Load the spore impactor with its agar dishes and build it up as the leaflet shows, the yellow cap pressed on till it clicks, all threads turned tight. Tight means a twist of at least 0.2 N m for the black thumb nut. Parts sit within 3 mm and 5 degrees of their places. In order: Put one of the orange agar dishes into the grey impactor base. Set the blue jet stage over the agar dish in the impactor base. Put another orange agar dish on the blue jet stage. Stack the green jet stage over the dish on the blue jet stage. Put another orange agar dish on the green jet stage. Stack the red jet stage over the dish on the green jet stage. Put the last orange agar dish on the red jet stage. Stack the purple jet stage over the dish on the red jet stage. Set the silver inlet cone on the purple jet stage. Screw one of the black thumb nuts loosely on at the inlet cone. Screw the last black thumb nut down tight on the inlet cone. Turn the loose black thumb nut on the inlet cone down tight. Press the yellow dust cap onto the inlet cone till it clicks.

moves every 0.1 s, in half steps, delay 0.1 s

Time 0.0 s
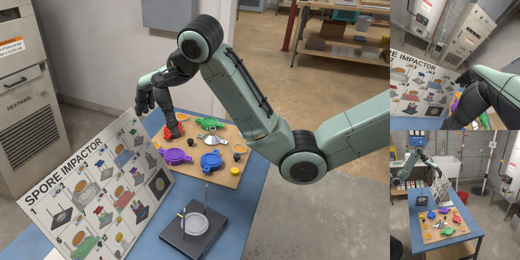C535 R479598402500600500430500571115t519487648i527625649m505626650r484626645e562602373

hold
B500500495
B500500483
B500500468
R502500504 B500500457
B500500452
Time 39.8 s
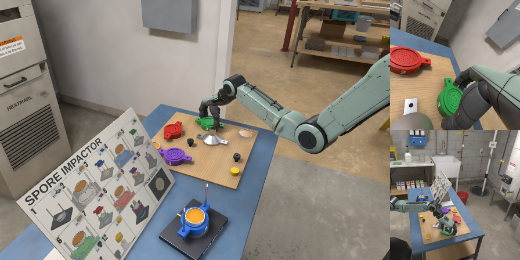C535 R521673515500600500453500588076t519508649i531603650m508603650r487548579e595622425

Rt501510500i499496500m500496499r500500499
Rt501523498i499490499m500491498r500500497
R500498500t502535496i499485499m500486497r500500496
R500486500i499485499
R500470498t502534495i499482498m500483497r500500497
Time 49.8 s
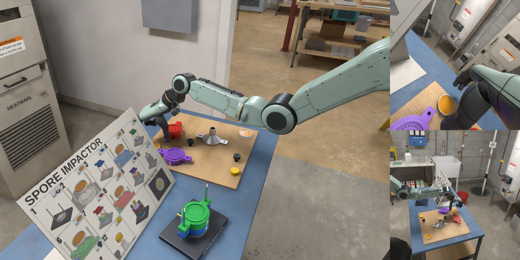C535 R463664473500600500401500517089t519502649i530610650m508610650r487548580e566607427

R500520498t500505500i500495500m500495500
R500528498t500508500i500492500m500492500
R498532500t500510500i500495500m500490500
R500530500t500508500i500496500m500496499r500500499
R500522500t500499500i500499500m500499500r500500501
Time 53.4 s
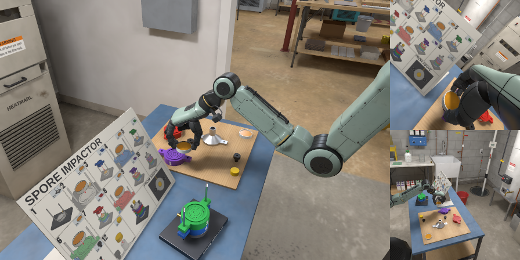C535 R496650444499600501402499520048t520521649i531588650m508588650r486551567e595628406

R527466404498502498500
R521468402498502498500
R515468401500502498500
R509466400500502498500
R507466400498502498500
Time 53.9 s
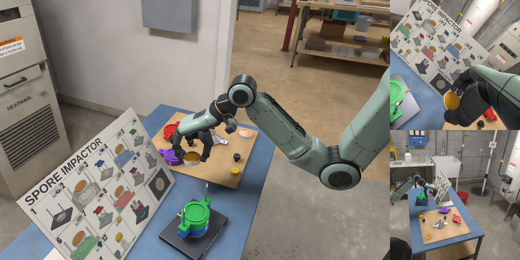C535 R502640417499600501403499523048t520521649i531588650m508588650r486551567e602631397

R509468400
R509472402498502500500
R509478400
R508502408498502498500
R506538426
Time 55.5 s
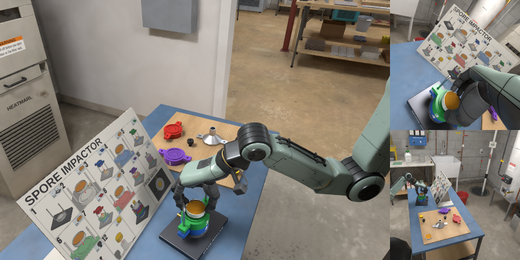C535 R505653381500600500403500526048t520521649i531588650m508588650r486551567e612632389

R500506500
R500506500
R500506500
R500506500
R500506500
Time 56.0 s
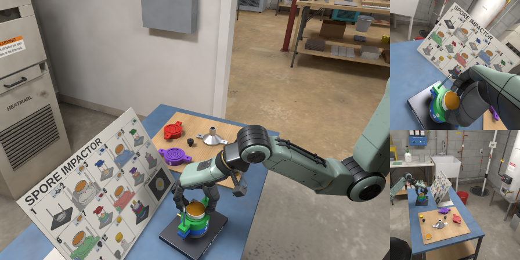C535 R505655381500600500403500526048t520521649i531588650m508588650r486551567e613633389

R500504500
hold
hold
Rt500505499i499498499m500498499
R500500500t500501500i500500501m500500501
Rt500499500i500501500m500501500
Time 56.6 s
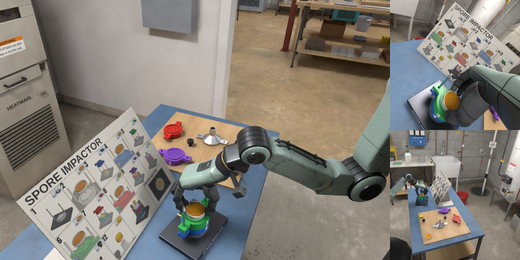C535 R505655381500600500403500526048t520521649i531589650m508588650r486551567e613633389

R500502500
Rt500499500i500501500m500502500
R500500500i500502500
Rt500496500i500505500m500507501r500500501
Rt500493500i500508500m500512500r500498506
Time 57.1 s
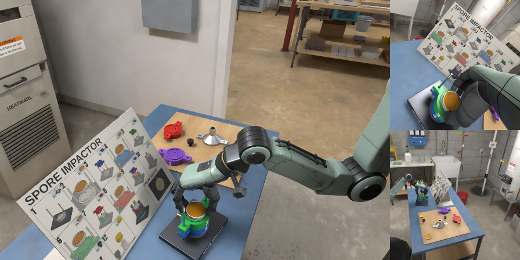C535 R505655381500600500403500526052t520519649i531591650m508589650r486551568e613633389

R500494502t500491500i500510500m500517500r500499506
R500484502t500490500i500511500r500499506
R502476502t500490500i500511500m500509500r500499506
R503474506500498500500t500491500i500510500m500507500r500499506
R509478525r500499504
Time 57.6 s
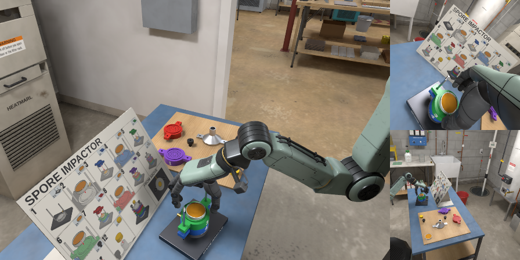C535 R505652382500600500403500526083t520505649i531607650m508608650r486549577e612632389

R519484546500498500500
R526488571500496500500
R530492590500496500500
R527494600500496500500
R519496601500496500500
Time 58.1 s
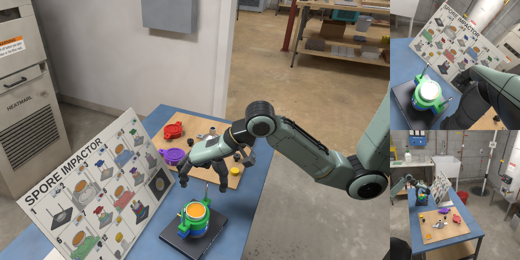C535 R511648399499600500403500523091t520501649i531611650m508612650r486548579e616633391

R511500602502494498500
R504502603502494498500
R496504604500496500500
R490506604502496500500
R483508601502494500500
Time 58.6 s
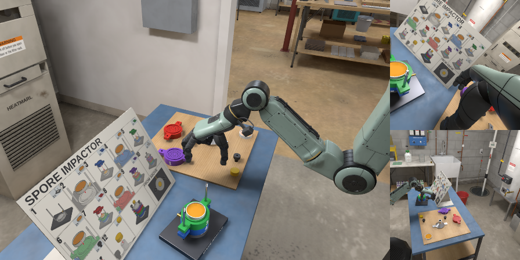C535 R512648428500600499402500517091t520501649i531611650m508612650r486548579e613632395

R477510598
R471514597502496500500
R465516595502494500500
R459516592
R454518589502496500500
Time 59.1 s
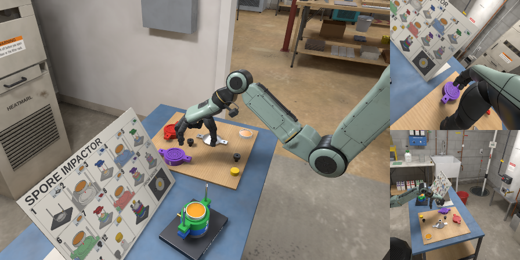C535 R505652455500600499401500512091t520501649i531611650m508612650r486548579e600629408

R452518589502494500500
R452518589
R452518589502496502500
R454520589502494502500
R457518582
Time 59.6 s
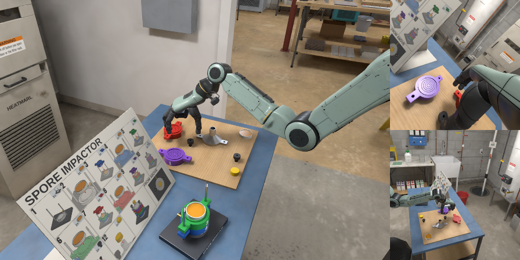C535 R493657477500600500400501508091t520501649i531611650m508612650r486548579e586619425

R457516574502496500500
R463514564
R467512557502498502500
R477514540502498502500
R488518519
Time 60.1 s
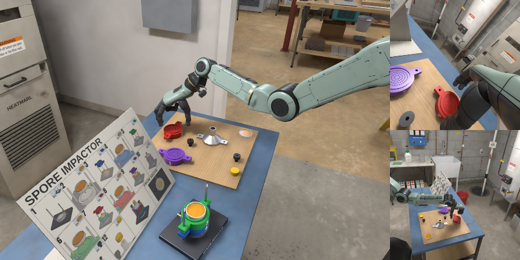C535 R482662498500600499400500503091t520501649i531611650m508612650r486548579e574604441

R496518502
hold
hold
hold
hold
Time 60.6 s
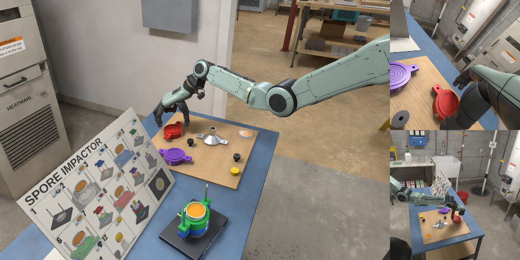C535 R481664500500600500400500503091t520501649i531611650m508612650r486548579e572602443

R500508500
R500516500
R500526500
R500534500
R500530500
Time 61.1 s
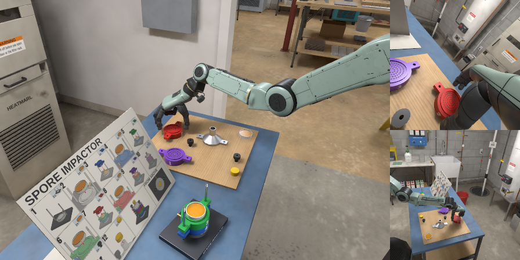C535 R481669500500600500400500503091t520501649i531611650m508612650r486548579e572601443

R500520500
R500510500
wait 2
Rm500498500
Rt500504500i500496500m500495500
Rt500507500i500493500m500492500
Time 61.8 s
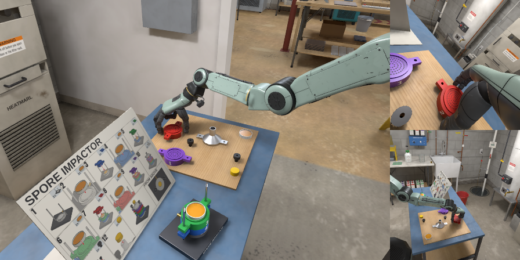C535 R481673500500600500400500503091t520501649i531611650m508611650r486548579e571601444

Rt500510500i500490500m500490500
Rt500510500i500489500m500489500
Rt500504500i500496500m500495500
Rt500504500i499499500m500498500
Rt501517499i499494499m500493498r500500498
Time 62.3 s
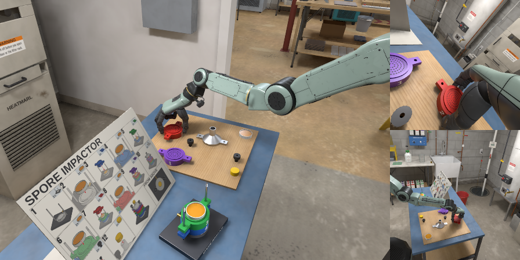C535 R481673500500600500400500503075t520507649i531602650m508601650r486548579e571601444

Rt501530497i499488499m500487497r500500496
Rt501533496i499486499m500485497
R500496500t501534495i499483499m500482497r500500497
R500488498r500500497
R503478492r500500497
R511472473500502500500r500501497
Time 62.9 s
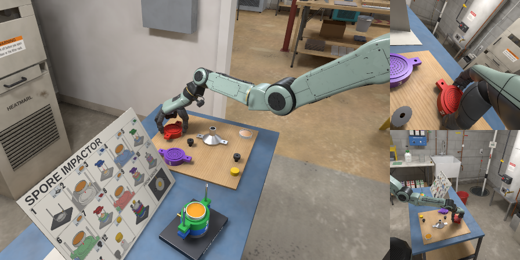C535 R481672500500600500400500503072t519510649i531601650m508601650r486549575e572601443

R517468454t502533495r500501497
R521468440500502500500
R524468434500504500500r500501497
R526468430498504500500
R529464423498504500500
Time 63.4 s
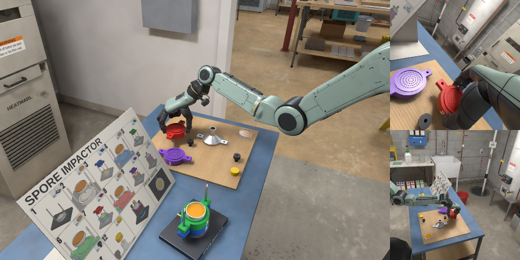C535 R486664487499600501400499506072t519510649i531601650m509601650r486550570e580613432

R531462417498504498500t503533495r500501498
R532460409498504498500
R532458409498506500500
R533458407498506500500
R533460407498504498500
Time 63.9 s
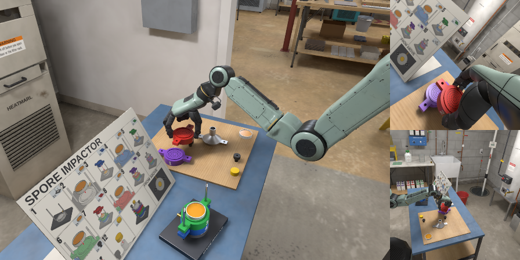C535 R494653464499600501401499511072t520510649i531601650m509601650r486551567e590624416

R529460407498504498500
R527462404498504498500
R523464402498504498500
R521466400498506498500
R517468399498506500500
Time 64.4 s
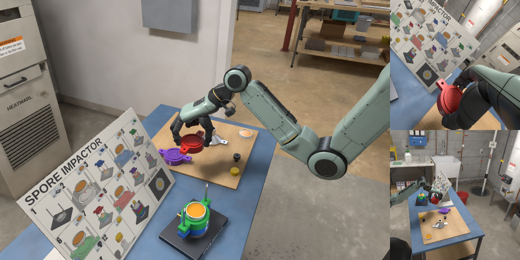C535 R502642438500600501401499515072t520510649i531601650m509601650r486551567e599629404

R513470399498504500500
R509474398498504498500
R506476396500504498500
R504478396500504500500
R502480396498506500500
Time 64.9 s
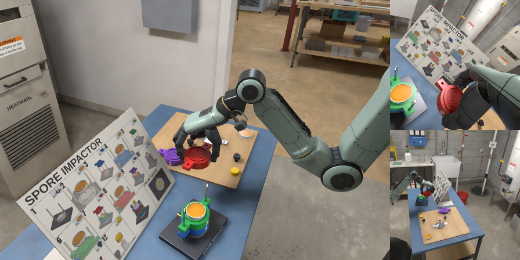C535 R506635411500600501402500520072t520510649i531601650m509601650r486551567e602631395

R498482397498506500500
R493490405498504500500
R494512425
R496532449498502500500
R499536476
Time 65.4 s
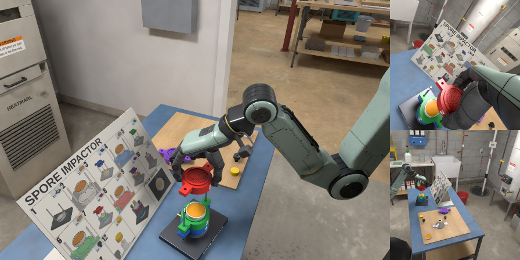C535 R505633384500600501403500525072t520510649i531601650m509601650r486551567e601631388

R501528494
R500514500
hold
R500500500
hold
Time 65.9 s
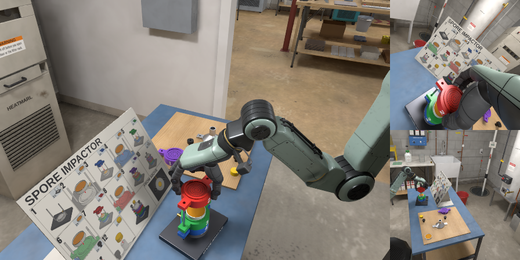C535 R505639381500600500403500526072t520510649i531601650m509601650r486551567e605631388

hold
R500500502
R500504502
R500508502
R502510502
R502512500
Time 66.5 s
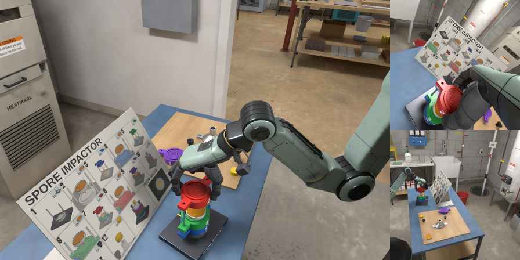C535 R505640381500600500403500526072t520510649i531601650m509601650r486551567e605631388

R500514500
R500514500
R500512500
R500508500
R500506500
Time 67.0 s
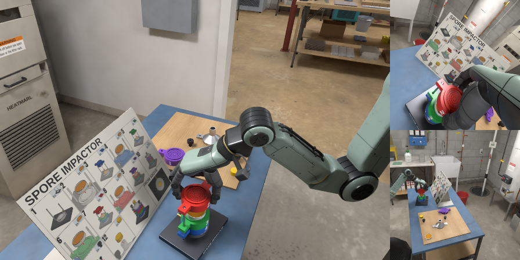C535 R505644381500600500403500526072t520510649i531601650m509601650r486551567e608632388

R500504500
hold
hold
R502500500
R502510500
R500522500
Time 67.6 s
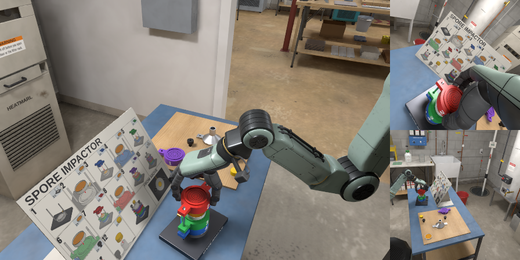C535 R505645381500600500403500526072t520510649i531601650m509601650r486551567e608632388

R500536500
R502544500
R502536500
R500522500
R500510500
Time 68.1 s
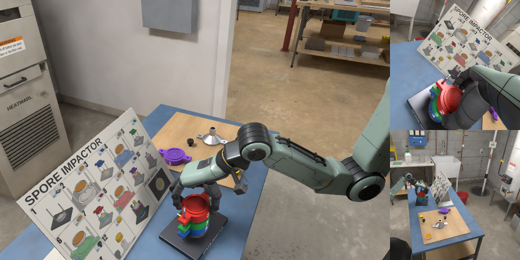C535 R505654381500600500403500526072t520510649i531601650m509601650r486551567e613633389

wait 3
R500502500t500517499i499491500m500491499
R500504500t500501500i500499500m500499500
R500502500t500499500i500501500m500501500
hold
Rt501500500i500501500m500501500
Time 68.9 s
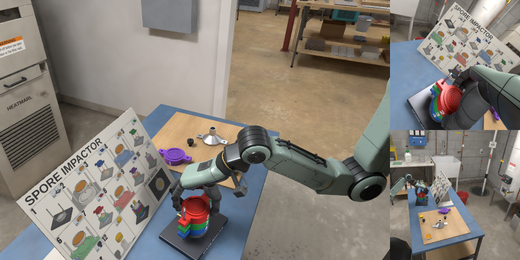C535 R505656381500600500403500526075t520508649i531602650m509602650r486551567e614633389

R500502500t500499500i500501500m500501500
Rt500496500i500505500m500505500r500500501
R500496500t499492500i500508500m500509500r500498506
R500486500t499495500i499506500m500506500
R502474504t499498500r500499506
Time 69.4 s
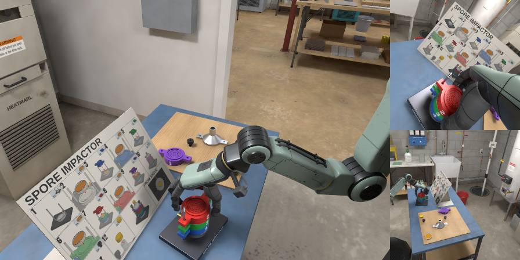C535 R505656381500600500403500526084t520504649i532607650m509607650r486551569e614633389

R510464521t500501500r500499507
R519462542500504500500r500499506
R531480568500506500500
R539502587500506498500r500500502
R544512595500508498500
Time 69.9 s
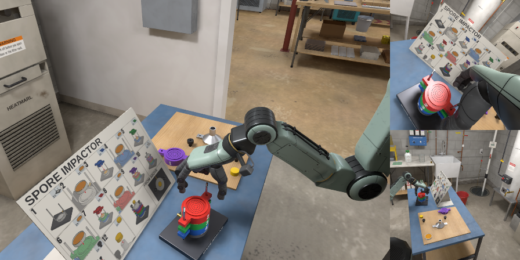C535 R510648393499600500404500528089t520502649i531610650m509610650r486548579e615633390

R544512595502508500500
R546512596502508500500
R546512596502508500500
R544512595502508500500
R541512597502508498500
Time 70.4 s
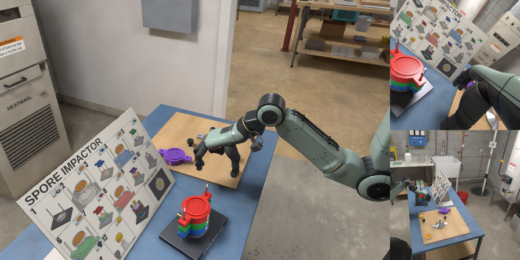C535 R523652419499600500406500535089t520502649i531610650m509610650r486548580e625633390

R543512597500508498500
R544514595500508500500
R544514595502510500500
R544512595502510498500
R542510595502508498500
